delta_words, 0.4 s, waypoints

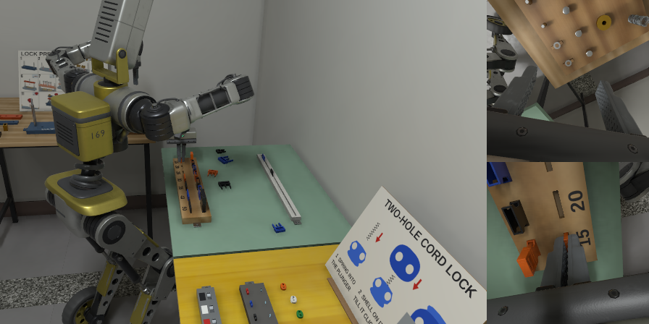R -192 750 1478, 0 100 0, -98 0 -22, 3. L -466 566 1810, 0 100 0, 53 0 85, 70. Base. Camera 790, 3 45 89, 100 -7 0

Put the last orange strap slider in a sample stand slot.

R left 1 down 2 tipaway 0 close 3 L left 1 tipaway 0 B500500500
